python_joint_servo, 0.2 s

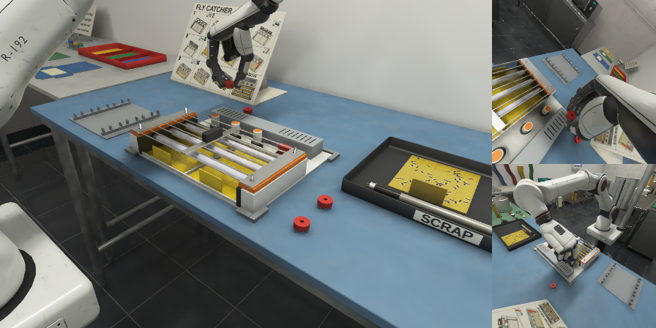R joints 1 46 52 -2 113 -146, 704 111 129, 2 0 -100, -27 96 0, 17, tips 21 47 176, 34 87 178, 8 85 177, -14 60 79, -31 60 72. Torso joints 416. Base. Camera 77 -471 380, 66 55 -50, 65 -76 1
arm.servo_j([0.020, 0.796, 0.903, -0.030, 1.979, -2.545])
arm.gripper.move(0.017)
arm.move_thumb(0.021, 0.047, 0.176)
arm.move_index(0.034, 0.087, 0.178)
arm.move_middle(0.008, 0.085, 0.177)
arm.move_ring(-0.014, 0.060, 0.079)
arm.move_little(-0.031, 0.060, 0.072)
torso.move(0.416)
base.move(0.000, 0.000, 0.000)

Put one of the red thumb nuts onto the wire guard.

arm.servo_j([-0.051, 0.717, 1.038, -0.154, 2.108, -2.795])
arm.gripper.move(0.002)
arm.move_thumb(0.023, 0.062, 0.171)
arm.move_index(0.032, 0.078, 0.174)
arm.move_middle(0.008, 0.080, 0.174)
arm.move_ring(-0.015, 0.061, 0.079)
